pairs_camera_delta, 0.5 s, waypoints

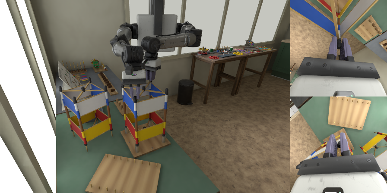R -42 -1 672, 5 100 2, -99 5 -9, 12. L 29 -103 875, 1 88 48, -81 -28 52, 12. Camera 676, -1 -87 -48

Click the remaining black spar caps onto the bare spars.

R: position x=-1 y=-5 z=-1 grip=-12 | L: position x=+1 y=-7 z=-4 rotation rx=+0.1 ry=+0.0 rz=-0.1 grip=-12
